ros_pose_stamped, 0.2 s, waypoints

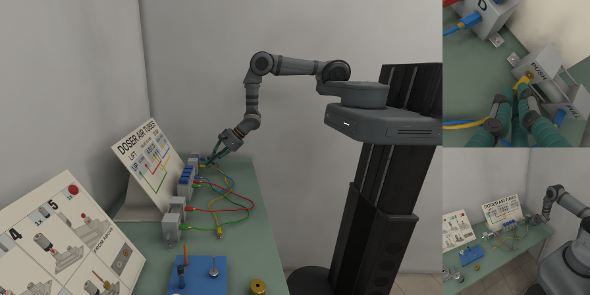R 624 -165 52, 68 3 -73, 73 3 68, 9. Base. Camera 540 780 477, 2 -94 -34, -100 -2 1
pose: {position: {x: 0.6240, y: -0.1652, z: 0.0520}, orientation: {x: 0.646, y: 0.670, z: 0.265, w: 0.253}}
gripper: {position: 0.0092}
base: {forward: 0.0000, left: 0.0000, turn_left: 0.000}

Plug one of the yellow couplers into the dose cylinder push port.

pose: {position: {x: 0.6316, y: -0.1643, z: 0.0520}, orientation: {x: 0.637, y: 0.678, z: 0.244, w: 0.274}}
gripper: {position: 0.0000}
base: {forward: 0.0002, left: 0.0000, turn_left: 0.000}
